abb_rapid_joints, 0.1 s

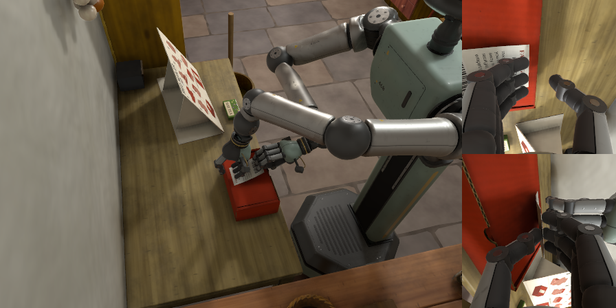R joints 63 23 -98 120 -48 -102 145, 529 -17 960, 93 0 -37, 37 -1 93, 0, tips 0 -4 143, 23 13 146, 0 10 146, -23 13 146. L joints 101 1 -113 70 -67 7 -19, 638 -16 963, 21 -1 -98, 98 0 21, 27, tips 0 23 145, 23 -22 146, 0 -22 146, -23 -22 147. Torso joints 767. Base. Camera 806 659 1961, -15 -59 -79, -97 24 1
T_ROB_R: MoveAbsJ [63.1,22.8,-97.6,119.8,-48.1,-101.5,145.2], vmax, fine, tool0;
T_ROB_R: g_MoveTo 0.0;
T_ROB_R: Set_thumb [0.0,-3.6,143.2];
T_ROB_R: Set_index [23.0,12.6,146.5];
T_ROB_R: Set_middle [0.0,9.7,145.9];
T_ROB_R: Set_ring [-23.0,13.2,146.2];
T_ROB_L: MoveAbsJ [101.5,1.1,-113.2,70.5,-67.3,6.7,-19.3], vmax, fine, tool0;
T_ROB_L: g_MoveTo 27.1;
T_ROB_L: Set_thumb [0.0,23.0,144.9];
T_ROB_L: Set_index [23.0,-21.7,146.5];
T_ROB_L: Set_middle [0.0,-21.7,146.3];
T_ROB_L: Set_ring [-23.0,-21.6,146.5];
Set_torso [766.9];
Set_base [0.0,0.0,0.0];

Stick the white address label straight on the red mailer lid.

T_ROB_R: MoveAbsJ [63.0,22.7,-98.2,119.7,-48.1,-101.5,145.7], vmax, fine, tool0;
T_ROB_R: g_MoveTo 0.1;
T_ROB_R: Set_thumb [0.0,2.0,140.5];
T_ROB_R: Set_index [23.0,12.7,145.8];
T_ROB_R: Set_middle [0.0,-0.4,141.6];
T_ROB_R: Set_ring [-23.0,13.5,146.3];
T_ROB_L: MoveAbsJ [100.5,1.4,-113.3,71.6,-66.8,5.4,-18.5], vmax, fine, tool0;
T_ROB_L: g_MoveTo 27.3;
T_ROB_L: Set_thumb [0.0,23.3,144.6];
T_ROB_L: Set_index [23.0,-22.1,147.3];
T_ROB_L: Set_middle [0.0,-21.1,146.2];
T_ROB_L: Set_ring [-23.0,-21.3,146.5];
